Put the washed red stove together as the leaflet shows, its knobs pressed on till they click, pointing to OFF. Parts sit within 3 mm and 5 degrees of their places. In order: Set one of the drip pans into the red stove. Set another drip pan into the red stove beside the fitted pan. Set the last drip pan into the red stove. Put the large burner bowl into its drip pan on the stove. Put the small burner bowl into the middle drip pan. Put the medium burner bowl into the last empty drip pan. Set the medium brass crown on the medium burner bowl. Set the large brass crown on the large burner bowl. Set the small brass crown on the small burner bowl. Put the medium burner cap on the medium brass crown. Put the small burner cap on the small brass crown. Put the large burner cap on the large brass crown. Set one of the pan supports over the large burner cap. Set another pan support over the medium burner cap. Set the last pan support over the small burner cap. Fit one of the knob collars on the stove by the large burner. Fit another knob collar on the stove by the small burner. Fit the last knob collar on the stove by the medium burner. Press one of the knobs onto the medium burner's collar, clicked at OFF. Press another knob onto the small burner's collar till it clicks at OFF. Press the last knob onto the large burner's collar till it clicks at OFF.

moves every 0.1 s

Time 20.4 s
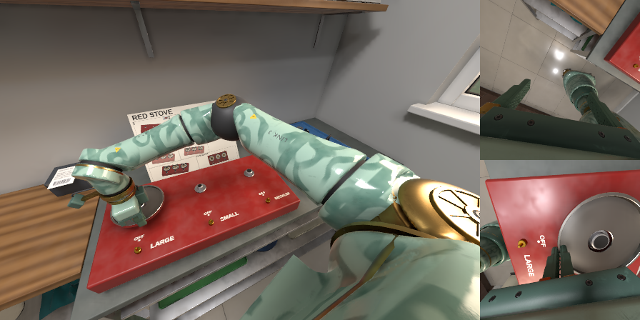C539 R432609308500600500445500584004e500534324 L387560225500600501576500565110e390516153 E459540

R500509500
R500508500
hold
R501501499
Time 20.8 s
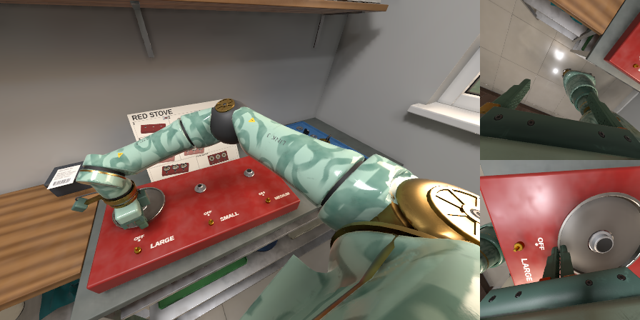C539 R431612308500600500445500584004e499536324 L387560225500600501576500565110e390516153 E459540

hold
hold
R500500500500500500515
hold
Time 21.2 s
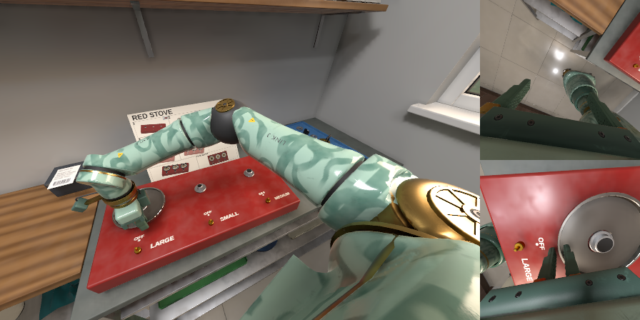C539 R431612308500600500445500584019e499536324 L387560225500600501576500565110e390516153 E459540

hold
hold
R501499500
R501492500
R501483501
